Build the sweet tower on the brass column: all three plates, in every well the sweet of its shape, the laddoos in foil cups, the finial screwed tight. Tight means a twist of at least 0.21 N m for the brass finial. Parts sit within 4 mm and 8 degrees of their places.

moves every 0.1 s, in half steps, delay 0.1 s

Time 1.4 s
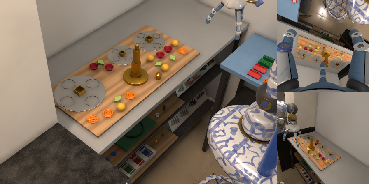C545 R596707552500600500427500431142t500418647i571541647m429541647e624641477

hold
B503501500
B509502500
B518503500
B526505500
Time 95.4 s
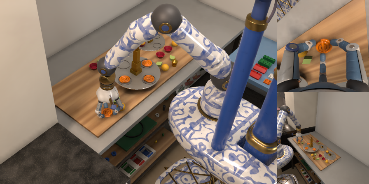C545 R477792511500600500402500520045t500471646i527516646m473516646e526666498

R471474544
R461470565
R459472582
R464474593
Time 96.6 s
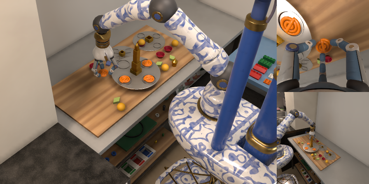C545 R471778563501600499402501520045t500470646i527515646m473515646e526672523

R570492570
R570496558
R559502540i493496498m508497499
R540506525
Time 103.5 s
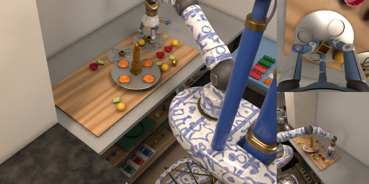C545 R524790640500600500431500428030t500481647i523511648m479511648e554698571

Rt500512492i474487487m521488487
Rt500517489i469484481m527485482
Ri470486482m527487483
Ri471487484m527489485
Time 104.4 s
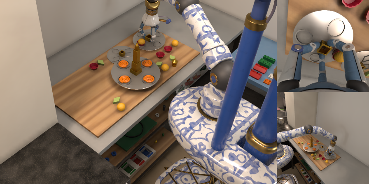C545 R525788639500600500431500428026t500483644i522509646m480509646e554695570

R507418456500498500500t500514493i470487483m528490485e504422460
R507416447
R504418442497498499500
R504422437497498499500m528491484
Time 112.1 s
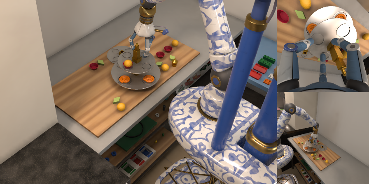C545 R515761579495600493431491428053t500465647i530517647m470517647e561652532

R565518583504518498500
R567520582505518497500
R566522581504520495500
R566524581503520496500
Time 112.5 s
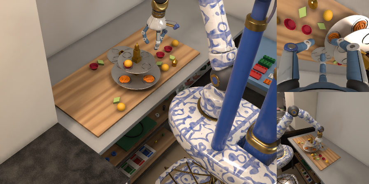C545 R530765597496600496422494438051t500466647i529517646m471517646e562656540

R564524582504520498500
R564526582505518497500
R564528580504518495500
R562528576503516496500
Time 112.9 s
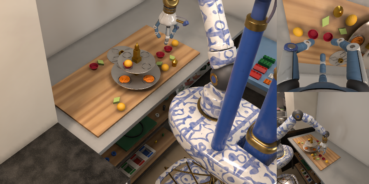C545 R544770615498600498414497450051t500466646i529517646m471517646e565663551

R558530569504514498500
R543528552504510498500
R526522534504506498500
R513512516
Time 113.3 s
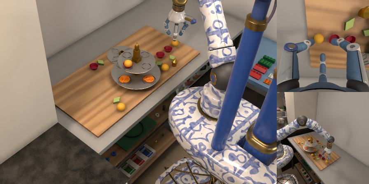C545 R556777630500600499409499459051t500466646i529517646m471517646e568673561

hold
hold
hold
hold
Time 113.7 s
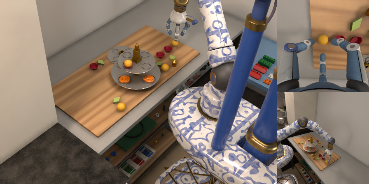C545 R558778632500600500408500460051t500466646i529517646m471517646e568674563

R499516498t500503500i498499500m502499500
R497534499t500503499i496498499m504498499e489516510
R497540499t500510497i487493496m513493496
R499538498t500502500i497499500m503499500
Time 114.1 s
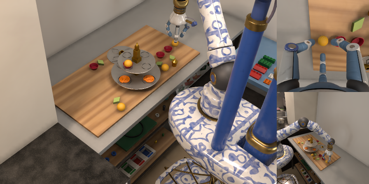C545 R558782632500600500408500460048t500468646i528516646m472516646e567676563

R502528499t500508498i490494497m510494497
R502520499t500496502i506503502m494503502
R500512500
Rm493504502
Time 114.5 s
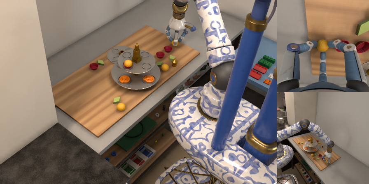C545 R558788631500600500408500460031t500475645i520511644m480511644e566679566

hold
hold
R501496502t500503500i498499500m502499500
R502496504t500509500i493496500m507496500
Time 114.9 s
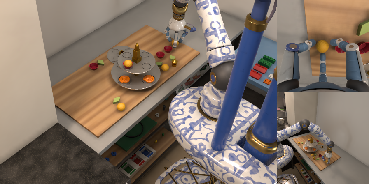C545 R557789631500600500408500460045t500470647i526515646m474515646e566679566

Rt500512500i490494500m510495500
R502498499t500503500i498499500m502499500
Rt500504498i495497498m505497498
Rt500505497i493496496m505497497
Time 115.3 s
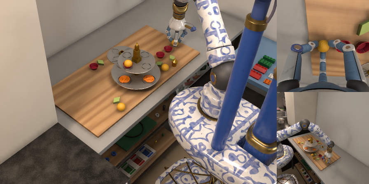C545 R558788632500600500408500460031t500477647i521513647m480512647e567679566

Rt500504498i495496498m504497498
Rt500504499i495496498m504498499
R500496500
R496482497
R489466488500502500500
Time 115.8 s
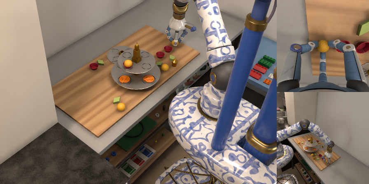C545 R558788632500600500408500460029t500478646i520512646m481511646e567679566

R472462467500508500500
R456466450500514500500
R460482453497512499500
R470496464497506499500t500505498m505497498
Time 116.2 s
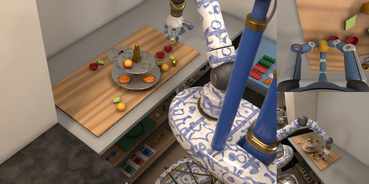C545 R552781625500600501406501465029t500478646i520512646m481511646e564672559

R484502481t500504498m504498498
hold
hold
Rt500504499
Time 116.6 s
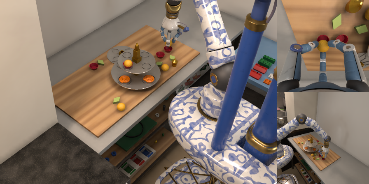C545 R548780620501600500405501468029t500478646i520512646m481511646e562670557

R500502500
R500514500
R500524500
R498526501
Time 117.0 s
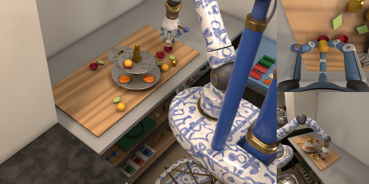C545 R548782621501600499405501468029t500478646i520512646m481511646e562671557

R499524498
R500520500
R500514500
R500508500
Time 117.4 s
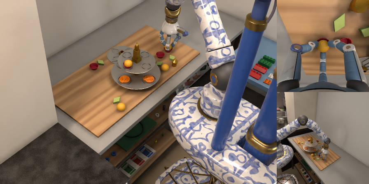C545 R548787621501600499405501468029t500478646i520512646m481511646e561673559

hold
R500502500500502500500t500505498i495496498m504497498
Ri494495498m505496498
Rt500506498m506496498
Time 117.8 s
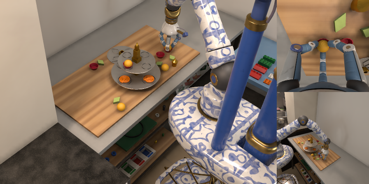C545 R548788621501600499405500468029t500478646i520511646m481511645e561674560

Rt500505498i495496498m505497498
Rt500502499i498499499m501499499
Rt500499500i501500500m499501500
Rt500499500i501501500m499501500
Rt500498500i502501500m498501500
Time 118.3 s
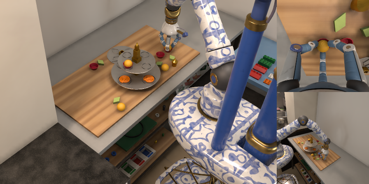C545 R548788621501600500405500468030t500477647i520511646m481511645e561674560

Rt500498500i503502500m498501500
Rt500493500i506504501m495503500
Rt500487500i513507501m490506501
R502502499t500489500i514508501
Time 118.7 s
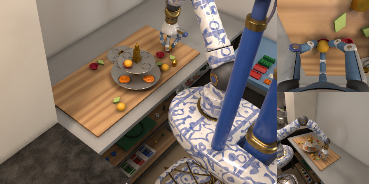C545 R548788621501600499405500468035t500474647i522513645m478512646e561674560

R500506500t500494500i508505501
R499512498t500499500i501501500
R499514498i497499500
R500512500
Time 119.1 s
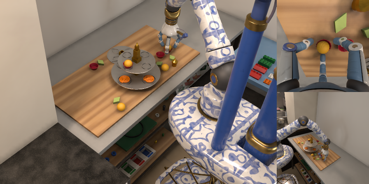C545 R548790620501600499405500468058t500464647i534520647m470517646e561674560

hold
R500502500
hold
hold
Rt500503500i498498500m502499500
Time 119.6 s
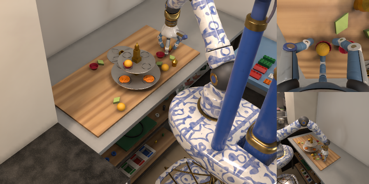C545 R548792620501600500405500468056t500464647i531518647m469517646e561675561

Rt500505500i496497500m504498500
Rt500505500
Rt500505500i496498500m504498500
Rt500504500i496498500m504498500
Rt500503499i497498499m503498499
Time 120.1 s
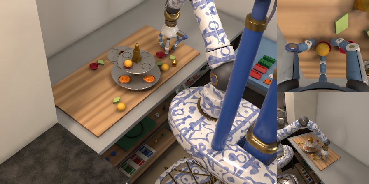C545 R548791620501600500405500468046t500469647i527516646m473516646e561675561

Rt500505498i494497498m506497498
Rt500501500i499500500m501500500
R500496500t500503499i496498499m504498499
R495484496i496497499
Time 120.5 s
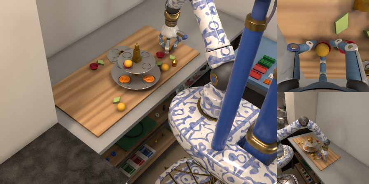C545 R548792620501600500405500468038t500473646i524514646m477513645e561675561

R488470486t500504499m504497499
R476454470500496500500
R465444453500494500500m503498499
R455442442500492500500i496498499e484452443
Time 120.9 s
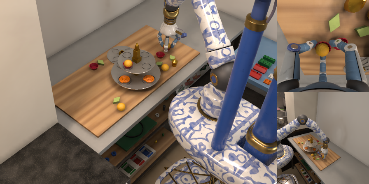C545 R545785617501600500405500467036t500474646i523513646m478513646e560671557

R448442434500492500500i498499500
R444444430498490501500t500501500m500500501
R446446429497490499500t500500501i501500501
R444448430497490499500
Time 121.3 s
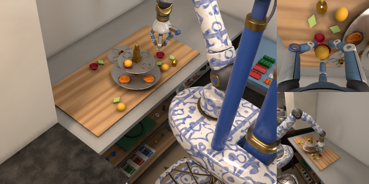C545 R534773603500600501408500462031t500476645i520512645m480512645e558660543

R443450428499490498500
R446456429500490500500t500498500i501500500m499501500
R450462433498492501500
R461476450497494499500i501501500
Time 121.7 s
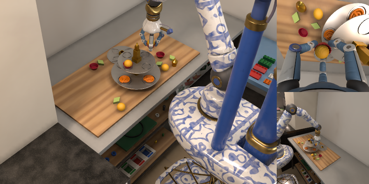C545 R522762588501600501411501455033t500475646i521512646m479512646e558653531

R472492467m499501500
R485498483
hold
hold
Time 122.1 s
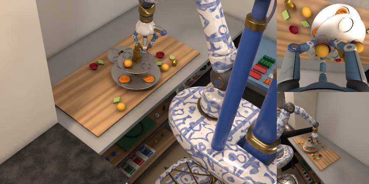C545 R516759580501600500412501453036t500474646i523513646m478513646e557652527

hold
R503514501
R504524503
R502526504
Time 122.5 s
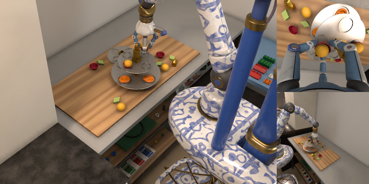C545 R516760580501600500412501452036t500474646i523513646m477513646e557652527

R501522502
R502518499
R500514500
hold
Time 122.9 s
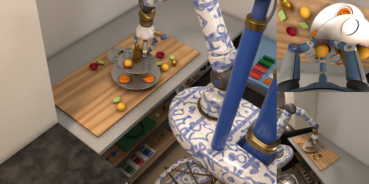C545 R516765580501600500412501452036t500474646i523513646m477513646e555653530

hold
hold
Rt500499500i501500500m499500500
Rt500496500i504502500m496502500
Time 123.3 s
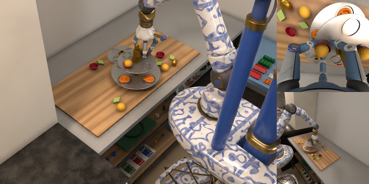C545 R516766580501600500412501452036t500474646i523513646m477513646e555654530

Rt500492500i507504500m493504500
Rt500492500i508505501m493504500
hold
Rm496502500
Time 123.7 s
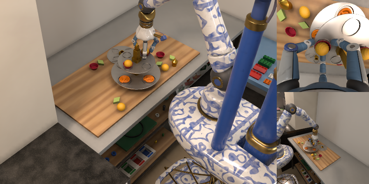C545 R516766580501600500412501452051t500466646i529517646m471517646e555654530

hold
hold
hold
R500482500
R499460498
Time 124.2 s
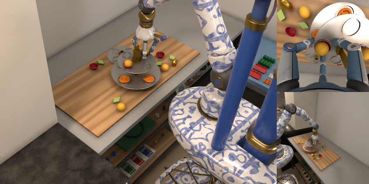C545 R516766580501600500412501452055t500465646i531518647m469518646e555654530

R498436492m501500500
R494420485
R485414467
R476422445500502500500
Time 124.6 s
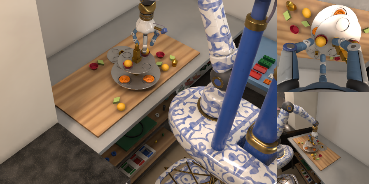C545 R515753579501600500412501453056t500465646i531518647m469518646e560650524

R469444422500504500500
R462472409
R460500406497502499500
R460520406497504499500
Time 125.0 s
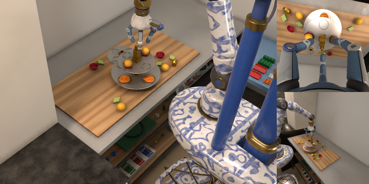C545 R509741563500600501411501454055t500465646i531518647m469518646e565645514

R464536408
R466548412498504501500
R467558418
R469566422498502501500
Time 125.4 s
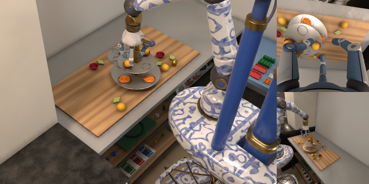C545 R501749543501600500410501457055t500464646i531518647m469518646e563645511

R471572425498504501500
R471576431
R475576439e445524490
R479574446498502501500
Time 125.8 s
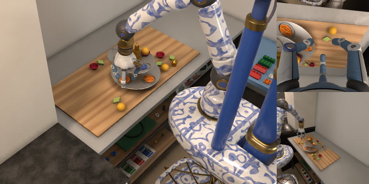C545 R494764527501600500409501459055t500464646i531518647m469518646e553649510

R484560461
R491542478501502502500
R497520490
R501506497
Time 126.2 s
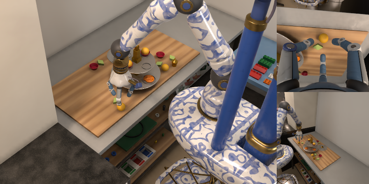C545 R490778518501600500408501460055t500464646i531518647m469518646e543654508

hold
hold
R502516499t500502500i498498500m502499500
R504532500t500504500i496497500m503498500
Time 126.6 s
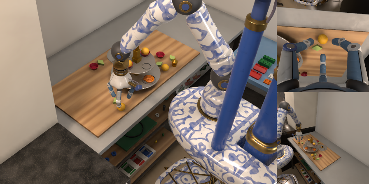C545 R490778518500600500408500460055t500464646i531518647m469518646e542654508

R503538501t500504500m503498500
R500538500t500502500i497499499
R500530500t500504499i494497498m505497499
R500520500t500501500i499499500m500499500
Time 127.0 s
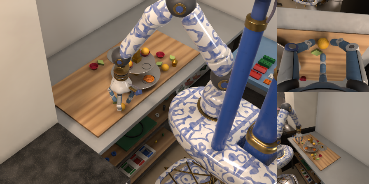C545 R491786518501600500408501460048t500468646i527516646m472516646e537658509

R500510500t500504499i495497499m504497499
Rt500499501i502501501m499500501
hold
hold
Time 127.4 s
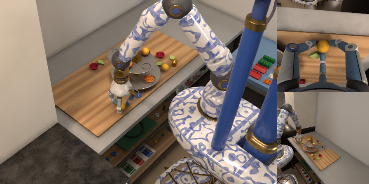C545 R491789518500600500408500460043t500470646i525514646m474515646e535659509

R500496500t500502500i498499500m502499500
Rt500508500i493496500m507496500
R500496500t500512500i490494500m511494500
Rt500502499i498499499m503499499
Rt500505498i494497497m507496497
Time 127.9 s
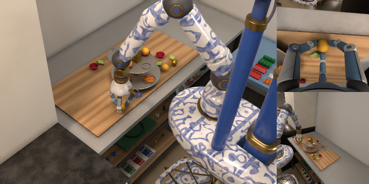C545 R491788518500600500408500460032t500476647i521512646m479512647e536659509

Rt500506497i492495496m507496496
Ri492496497
Rt500503499i496497499m504498499
R501498502
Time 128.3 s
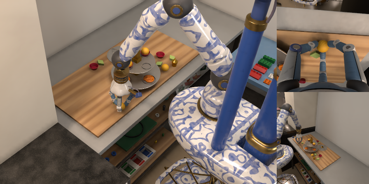C545 R491788518500600500408500460028t500478646i519511646m481511646e536659509

R496486509
R489470522
R478462545500502500500
R465458567500504500500
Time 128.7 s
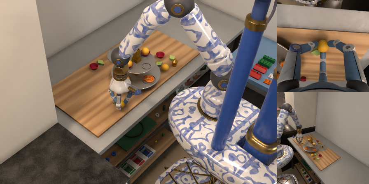C545 R490785520500600500408500460029t500477646i520511646m481511646e538658510

R457464583500506500500
R453470592500508500500
R450478595500508500500t500504499i494497498m505497498
R450484595500508500500t500505498i493496497m506497497
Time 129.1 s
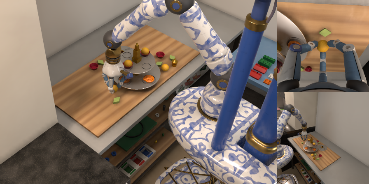C545 R481777537501600500407500464029t500477646i520511646m481511646e537660517

R450490595501508502500m506496497
R451494597501508502500i493496497
R451502597501508502500
R451508597501508502500
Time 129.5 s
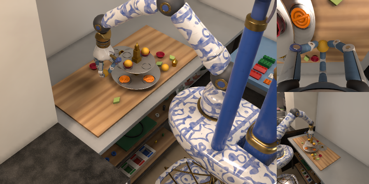C545 R470775558501600499405501470028t500478646i520511646m481511646e531669527

R451516593501508502500
R456522585503506501500
R468524564503504501500
R480522540
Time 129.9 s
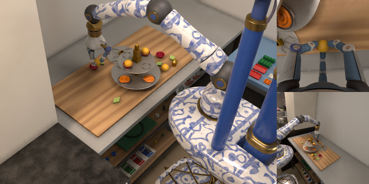C545 R460778578502600499403501475028t500478646i520511646m481510646e523687538

R491514518502502504500
Rt500504498i494497497m505498498
Rt500503499i495498498m503499499
hold
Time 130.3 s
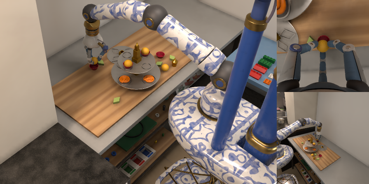C545 R457781584500600500403500477028t500477646i519511646m481510646e521693541

R498502501
R496512500i496497498m504498498
R495522498
R497526499
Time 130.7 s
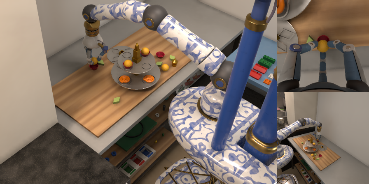C545 R456782584500600500403500477029t500477646i519512646m481511646e521694541

R500522500
R500518500
R500514500
R500508500
